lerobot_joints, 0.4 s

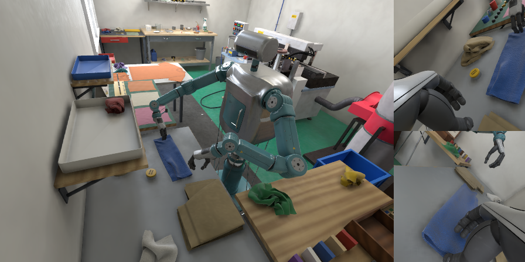R joints 61 28 -68 41 115 -71 -98, 527 -199 30, -1 14 -99, -5 99 14, 42, tips 15 18 124, 21 75 125, 4 75 125. L joints 24 56 -21 121 54 -66 13, 463 268 182, 8 -4 -100, -89 44 -9, 24, tips 15 -27 124, 21 -66 125, 4 -67 125. Torso joints 357. Base. Camera 751 825 860, -34 -73 -59, -92 38 7
{"right_j1.pos": 61.3, "right_j2.pos": 27.5, "right_j3.pos": -68.2, "right_j4.pos": 41.0, "right_j5.pos": 114.6, "right_j6.pos": -70.8, "right_j7.pos": -98.2, "right_grip.pos": 44, "right_thumb_x.pos": 14.8, "right_thumb_y.pos": 18.4, "right_thumb_z.pos": 124.0, "right_index_x.pos": 21.2, "right_index_y.pos": 75.1, "right_index_z.pos": 125.4, "right_middle_x.pos": 4.1, "right_middle_y.pos": 75.4, "right_middle_z.pos": 124.9, "left_j1.pos": 24.1, "left_j2.pos": 56.0, "left_j3.pos": -20.8, "left_j4.pos": 121.1, "left_j5.pos": 53.6, "left_j6.pos": -66.1, "left_j7.pos": 13.2, "left_grip.pos": 25, "left_thumb_x.pos": 15.2, "left_thumb_y.pos": -27.3, "left_thumb_z.pos": 124.0, "left_index_x.pos": 20.7, "left_index_y.pos": -66.5, "left_index_z.pos": 124.9, "left_middle_x.pos": 4.4, "left_middle_y.pos": -66.8, "left_middle_z.pos": 125.2, "t1.pos": 357.1, "forward.pos": 0.0, "left.pos": 0.0, "turn_left.pos": 0.0}

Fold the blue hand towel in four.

{"right_j1.pos": 60.8, "right_j2.pos": 24.9, "right_j3.pos": -67.7, "right_j4.pos": 35.7, "right_j5.pos": 114.5, "right_j6.pos": -71.2, "right_j7.pos": -101.4, "right_grip.pos": 44, "right_thumb_x.pos": 14.9, "right_thumb_y.pos": 18.2, "right_thumb_z.pos": 124.1, "right_index_x.pos": 21.1, "right_index_y.pos": 74.9, "right_index_z.pos": 125.4, "right_middle_x.pos": 4.1, "right_middle_y.pos": 75.4, "right_middle_z.pos": 124.8, "left_j1.pos": 24.1, "left_j2.pos": 55.9, "left_j3.pos": -20.9, "left_j4.pos": 121.0, "left_j5.pos": 53.6, "left_j6.pos": -66.1, "left_j7.pos": 13.1, "left_grip.pos": 26, "left_thumb_x.pos": 15.1, "left_thumb_y.pos": -27.6, "left_thumb_z.pos": 123.9, "left_index_x.pos": 21.0, "left_index_y.pos": -66.8, "left_index_z.pos": 124.5, "left_middle_x.pos": 4.4, "left_middle_y.pos": -66.6, "left_middle_z.pos": 125.2, "t1.pos": 357.1, "forward.pos": 0.0, "left.pos": 0.0, "turn_left.pos": 0.0}
